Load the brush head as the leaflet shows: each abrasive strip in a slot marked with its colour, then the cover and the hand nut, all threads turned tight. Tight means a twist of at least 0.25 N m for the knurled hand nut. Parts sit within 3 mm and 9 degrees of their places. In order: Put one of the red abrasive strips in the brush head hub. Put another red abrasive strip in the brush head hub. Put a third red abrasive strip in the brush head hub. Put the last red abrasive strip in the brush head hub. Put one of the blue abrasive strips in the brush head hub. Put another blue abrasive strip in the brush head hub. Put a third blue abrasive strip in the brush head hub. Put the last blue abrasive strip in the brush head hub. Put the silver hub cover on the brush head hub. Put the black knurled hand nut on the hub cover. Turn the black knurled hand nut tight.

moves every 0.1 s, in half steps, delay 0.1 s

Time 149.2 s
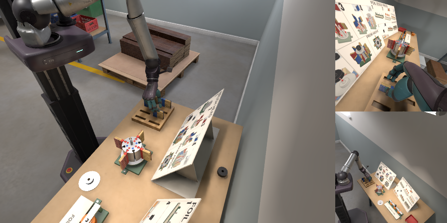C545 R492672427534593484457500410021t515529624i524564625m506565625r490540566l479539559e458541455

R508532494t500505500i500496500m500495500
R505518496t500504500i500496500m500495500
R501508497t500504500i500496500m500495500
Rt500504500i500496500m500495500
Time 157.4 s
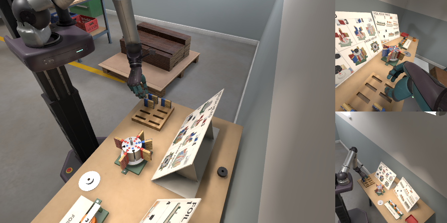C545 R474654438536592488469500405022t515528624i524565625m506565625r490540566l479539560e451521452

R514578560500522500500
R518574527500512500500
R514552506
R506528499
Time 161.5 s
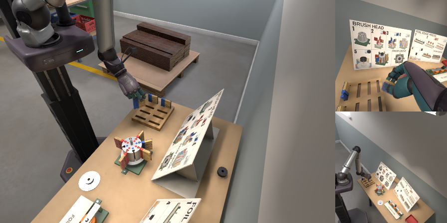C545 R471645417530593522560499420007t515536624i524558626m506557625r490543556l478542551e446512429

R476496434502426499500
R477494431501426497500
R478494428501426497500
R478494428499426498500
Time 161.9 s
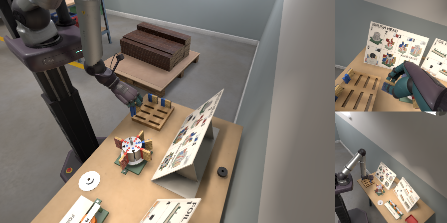C545 R467644406519593533587500451007t515536624i524558626m506557625r490543556l478542551e440511407

R478494428499424498500e452504412
R478494428499424498500e464510431
R478496428499424498500e478518446
R478496428499426498500e491526458
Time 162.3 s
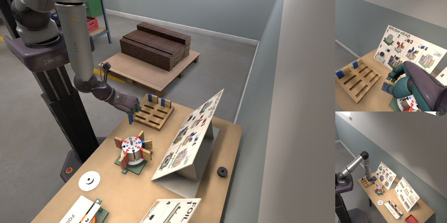C545 R464644397506593537599499486007t515536624i524558626m506557625r490543556l478542551e435511396

R478500433500430500500
R478504442500438500500
R482514458500452500500
R488526475500470500500t501521492m500488494r500500499
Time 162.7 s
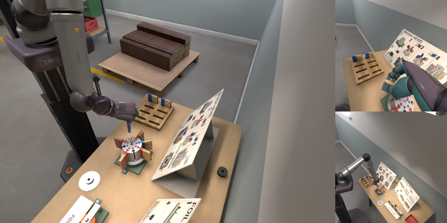C545 R460644385491593536596498527007t515536624i524558626m506557625r490543556l478542551e434517389

R494528487
R496520497500494500500
hold
R498500501
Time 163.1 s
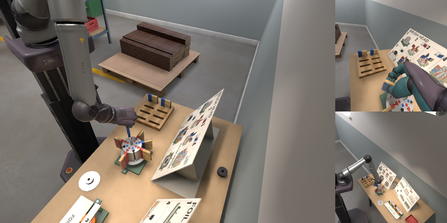C545 R460648383489593536594498534007t515536624i524557626m507557625r490543556l478542551e436522387

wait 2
R499502498
R499506498499498498500
R500510500499496498500
R498512501
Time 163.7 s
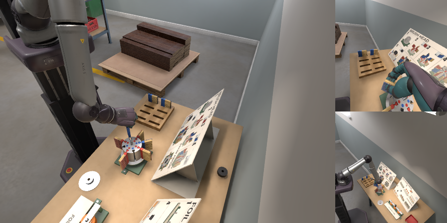C545 R460649383489593535594498534007t515536624i524557626m507557625r490543556l478542551e436523387

R498514501
R498514501
R497514499
R497512499
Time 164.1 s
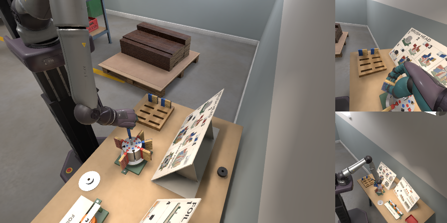C545 R460651383489593535593498536007t515536624i524557626m507557625r490543556l478542551e437525386

hold
R498504501
hold
hold
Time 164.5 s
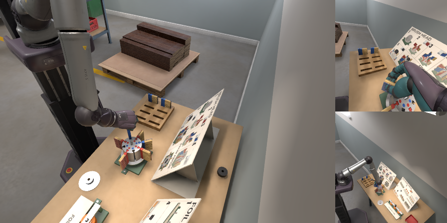C545 R460653383489593535593498535007t515536624i524557626m507557625r490543556l478542551e437526385

hold
hold
R496510502
R496522502
R496542502i498490496m498487493
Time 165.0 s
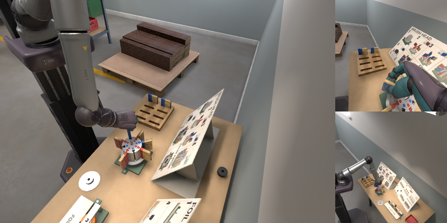C545 R460653383489593535593498536007t515536624i524557626m507557625r490543556l478542551e437526385

R497554499
R498560501
R498556501
R498546501
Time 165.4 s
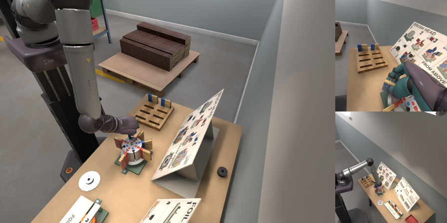C545 R460663383489593535593498536007t515536624i523557625m504557625r490543556l478542551e439535382

R496534502t501516494i499492497m501490495
R496522502t500505498i500497499m501497498
Rt500499500i500501500m500501500
R498504501t500497500i500504500m499503500
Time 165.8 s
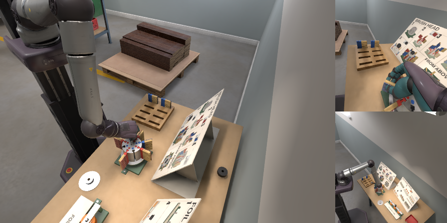C545 R460668383489593535593498536009t514534624i523558625m505557625r490543556l478542550e439539381

Rt500496500i500506500m499505500
Rt501494500i500507500m500508500r500500503l500499503
Rt501496500i500505500m501506500r500499504
Ri500502500r500498507l501498506
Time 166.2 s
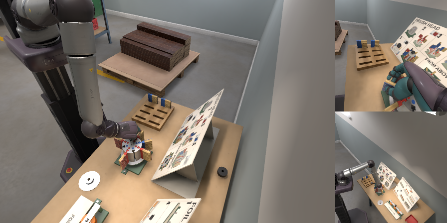C545 R460668383489593535593498536021t515529625i523565625m505565625r490542558l478541553e439539381

Rm501500500r500499504l500499503
R498490501r499501504
R498474501r500500502l500500502
R499446507497498499500r500500502
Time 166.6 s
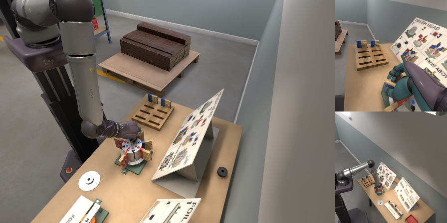C545 R460667383489593535593498535022t515528624i523565625m506565625r490542563l478540556e439538381

R505416520493494495500
R517408548483488488500t500501500r500499501l500500502
R533428582469478477500r500499501
R545458614461470470500
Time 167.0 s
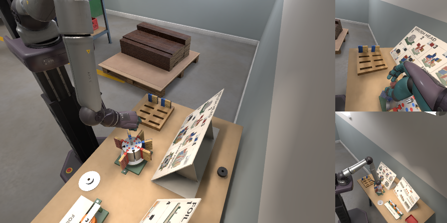C545 R462655387492595529592496539022t515528624i523565625m506565625r490541565l478539558e438528386

R551482631456464466500r500500501l501500501
R550496634456462464500r500500501
R548502635457460463500
R548506635461460466500
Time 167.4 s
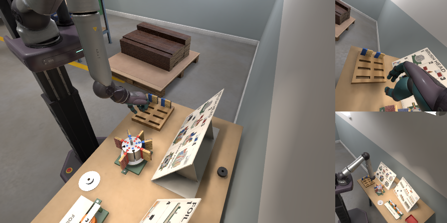C545 R471652407508600505581491558021t515529624i523565625m506565625r490540566l479539560e440517397

R550506634464460467500e549508601
R551506631465460470500
R553506630466462472500
R554508629468462476500
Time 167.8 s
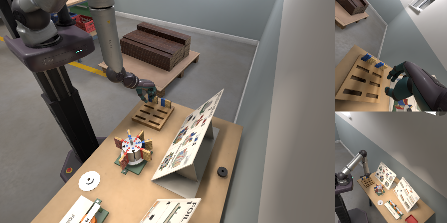C545 R482654431528595487561492579021t515529624i523565625m506565625r490540566l479539560e449518417

R555514627471464476500
R559532607474470479500
R564558576480478483500
R560572540488486488500
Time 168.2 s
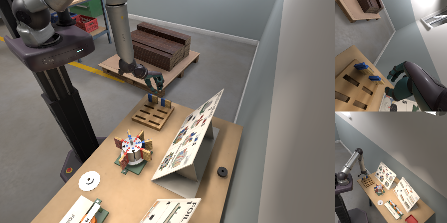C545 R493658449542588480546499589021t515529624i523565625m506565625r490540566l479539560e454524436

R546568511
R528548498
hold
hold
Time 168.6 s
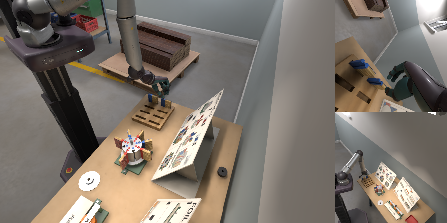C545 R499667451545587479543500590021t515529624i523565625m506565625r490540566l479539560e457533438

hold
hold
R502506499
R507516496
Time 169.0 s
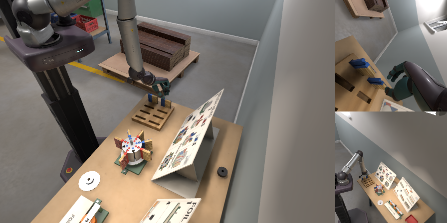C545 R499668451545586479543500590021t515529624i523565625m506565625r490540566l479539560e458534437

R514530493
R519538489t500505500i500495500m501496500
R517538489
R513530491500500500500t500505500i500495500m500496500
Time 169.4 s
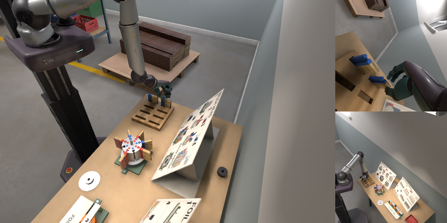C545 R502673450545587479543500590017t515531625i523563625m506563625r490540566l479539560e459538437

R509518496t500505500i500495500m500495500
Rt500504500i500495500
Rt499500500i500497500m500495500
Rt501506498i500498499m500499499
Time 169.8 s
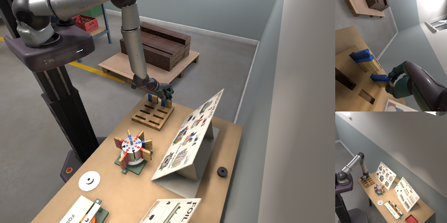C545 R504676449545587479543500590009t515534625i524558626m507559625r490540566l479539560e460542436

R497500499t502515495i499495498m499496498r500500497l500500498
Rt503523491i498492496m499493496
Ri498490496r500500497l501500497
Rt503521492i498489496m500490496r500500497l501500497
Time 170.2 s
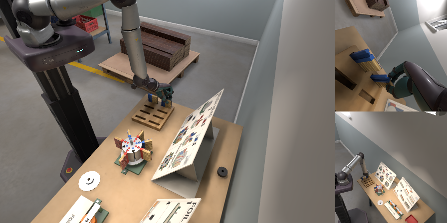C545 R504676449545587479543500590007t515537624i523558625m506559625r490540563l479539557e460543435

Rm500490495r500500497
Rr500500497l500500498
R496490500r500500497l500500498
R496474500
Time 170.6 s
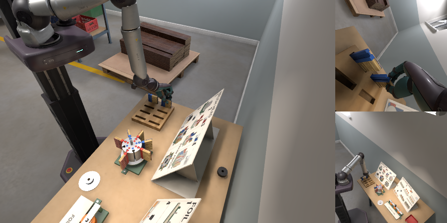C545 R504676449545587479543500590007t515536624i523558625m507558625r490540560l479540555e460542435

R497444499m499491496r500501497l500501498
R498410501
R498384496e462392501
R496368491500502500500r499501499l500501498
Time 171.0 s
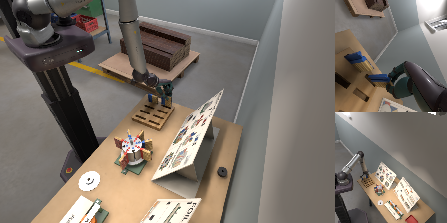C545 R504667449545587479543500590007t515536624i523558625m506558625r490541557l479540553e458536435

R488374470500506500500
R478392442500514500500
R468422411500520500500r500501499
R461452388500526500500
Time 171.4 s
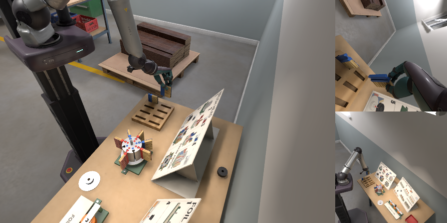C545 R502647443544586477547500588007t515536624i523558625m506558625r490542557l478541551e450517433

R457474376502528499500
R455486373502530499500
R455490371502530499500
R454492369500530500500
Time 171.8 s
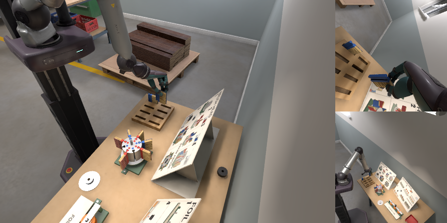C545 R495643422540587471560499580007t515536624i523558625m506558625r490542556l478541551e445510424

R456492368500530500500
R454492369500530500500
R456490368500530500500
R454490369499530498500e480500450
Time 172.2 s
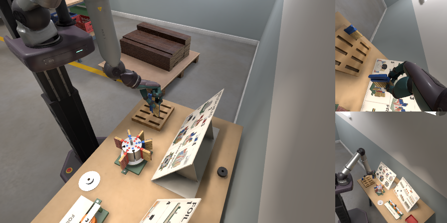C545 R488641398534587464574499567007t515536624i523558625m506558625r490542556l478541551e441509412

R456492368499532498500
R455492371499532498500
R456492370500532500500
R454490369500530500500
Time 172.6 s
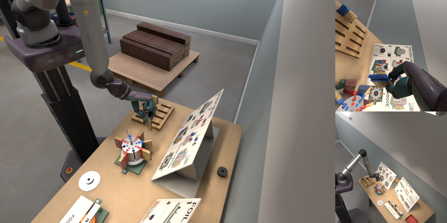C545 R481640376528587458585498552007t515536624i523558625m506558625r490542556l478541551e437510403

R455494371500530500500
R457498376499528498500
R465512397499524498500
R473528426499516498500
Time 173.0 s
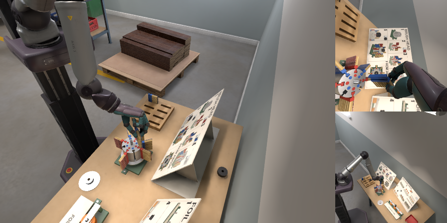C545 R475640357521587455592498540007t515536624i523558625m506558625r490542556l478541551e434511397

R483540457500510500500
R490544480
R495536494
R498522501
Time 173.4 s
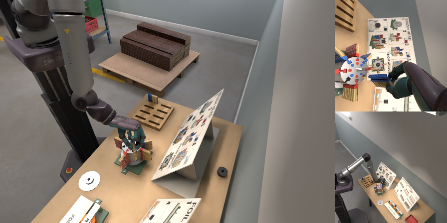C545 R472647349519587454594498534007t515536624i523558625m506558625r490542556l478541551e435518390

hold
R498502501
hold
hold
R496500502t501520493r500501500
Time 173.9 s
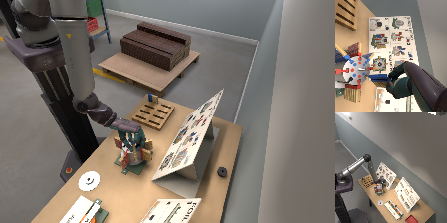C545 R472648349519587453594498534007t515536624i523558625m506558625r490542556l478541551e436519390

R495504503502500499500
R493508504504498498500
R493512504
R495512503
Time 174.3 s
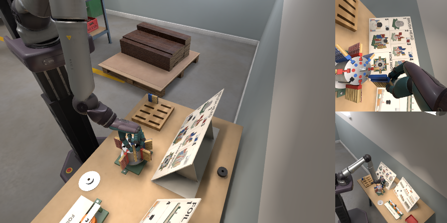C545 R472649350519587455594497535007t515536624i523558625m506558625r490543556l478541551e436520388

R495514503
R496514502
R497514499
R497510499
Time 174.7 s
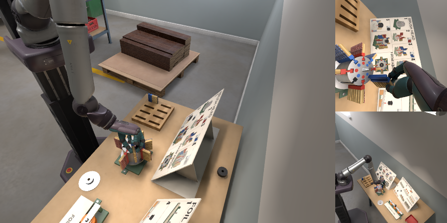C545 R472652350520587455594497535007t515536624i523558625m506558625r490543556l478541551e436522388

hold
hold
hold
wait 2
R498510501
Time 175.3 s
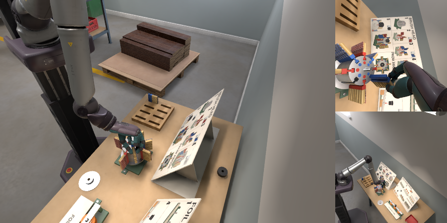C545 R472653350520587455594497535007t515536624i523558625m506558625r490543556l478541551e437523387

R498522501
R498542501
R497554499
R497560499e521560488
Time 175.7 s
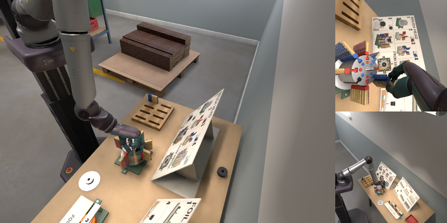C545 R472658350520587455594497535007t515536624i523558625m506558625r490543556l478541551e438528385

R498556501
R498546501
R497534499t502515495i499491497m499492497
R497520499t501505499i500497499m500497499
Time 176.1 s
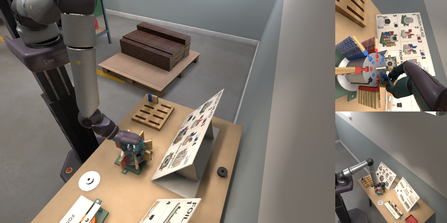C545 R472667350520587455594497535007t515536624i524558625m506558625r490543556l478541551e441536384

R497510499t500499500i500501500m500501500
Rt499497500i500503500m500503500
Rt499495500i500505500m500505500
Rt499493500i500507500m500507500r500498503l500500503
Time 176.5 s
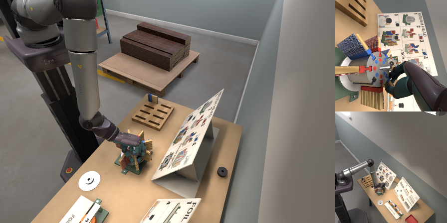C545 R472668350520587455594497535012t515534625i524560626m506560625r490543556l478541551e441538384

Rt500495500i500504500m500504500r500499503l500499503
Rr500498506l501498506
Rl500499504
Rl500500503
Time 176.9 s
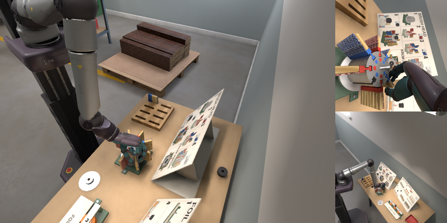C545 R472668350520587455594497535022t515528625i524565626m506565625r490541561l479540555e441538384

Rr500500502l500500502
R498500501r500500502
Rt500501500r500500502
Rr500500502l500500501
hold
Rl501500501
R496498502
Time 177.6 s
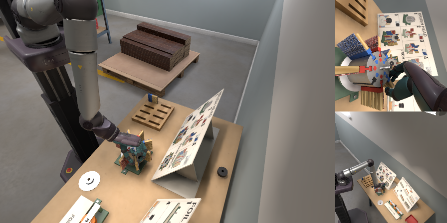C545 R472668350520587455594497535021t515529625i524565626m506565625r490541566l479539559e441538384

Rr500499501
R496490502
R498474501
R499446507
R498416519500496500500
R499410547500490500500
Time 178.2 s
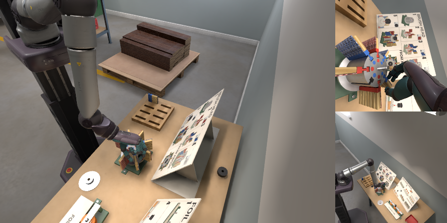C545 R472665350520587455594497535021t515529625i524565626m506565625r490540566l479539559e441535385

R498428583501484502500
R500456614501478502500
R502480631501474502500
R501494638501472502500
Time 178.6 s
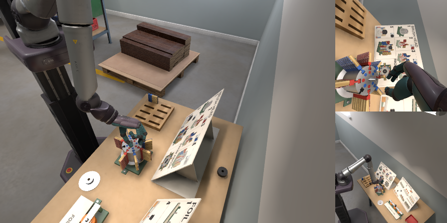C545 R472653362523587457591497542021t515529625i524565626m506565625r490540566l479539559e439522392

R501500640501472502500
R500502640501472502500
R500502640500472500500
R500502640500472500500
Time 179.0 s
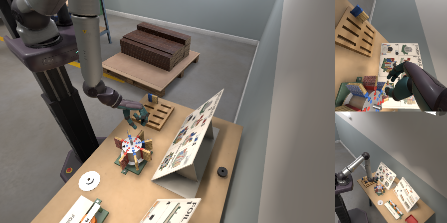C545 R472652387529588461582498557021t515529625i524565626m506565625r490540566l479539559e444519403

R500502640500472500500
R499502639501472502500e527502574
R499502639501472502500
R501502638501472502500
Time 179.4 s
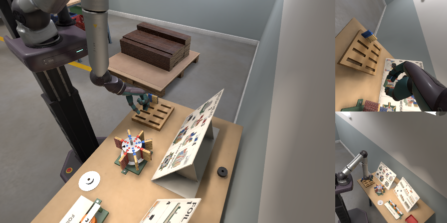C545 R473653411534588466572499570021t515529625i524565626m506565625r490540566l479539559e449519415

R501502640501472502500
R501502638501472502500
R499502639500472500500
R501504638500472500500
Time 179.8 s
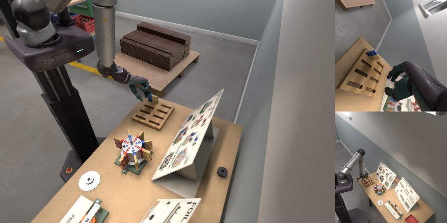C545 R474653431538588471561499579021t515529625i524565626m506565625r490540566l479539559e451519425

R503508639500472500500
R511528619500474500500
R525558588501480502500
R534574550500486500500
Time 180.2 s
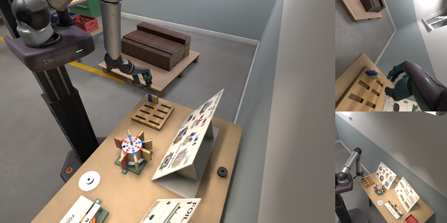C545 R475656456542588478547500588021t515529625i524565626m506565625r490540566l479539559e453523440

R533570517
R523548502
R510524497
R501508497
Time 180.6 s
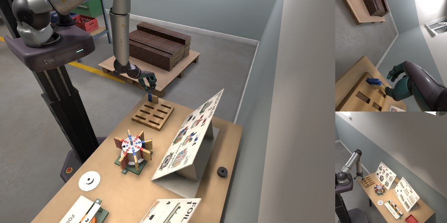C545 R480667460543588480543500590021t515529625i524565626m506565625r490540566l479539559e457533441

hold
R497500499
hold
R499500498
R501506497
